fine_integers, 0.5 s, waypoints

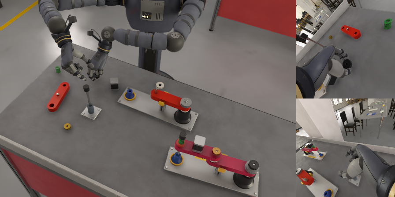R 651 -227 262, 13 75 -64, 98 -17 0, 40, tips 15 9 124, 15 84 126, 6 44 75, -10 40 66, -21 39 60. L 456 -251 44, 0 0 -100, -88 47 0, 29, tips 15 -24 124, 24 -67 126, 6 -68 125, -10 -40 59, -21 -40 54. Base. Camera 1448 40 1077, -64 -1 -77, -8 100 5
65056,-22723,26170,-18686,-15696,-8736,3977,1511,918,12444,1529,8412,12554,591,4378,7454,-977,4006,6624,-2138,3949,5963,45639,-25116,4402,16232,-26896,6,2899,1534,-2371,12430,2425,-6746,12567,592,-6794,12508,-965,-4001,5894,-2125,-3979,5364,0,0,0

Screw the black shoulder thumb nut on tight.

65032,-22706,26180,-18690,-15700,-8736,3974,1519,986,12448,1533,8431,12555,639,4378,7442,-965,4005,6566,-2100,3973,5972,48603,-18284,13793,18862,-25161,48,1431,1696,-4083,11993,2268,-5869,12337,582,-5924,12222,-1061,-4173,5669,-2134,-4111,5169,-2,0,1
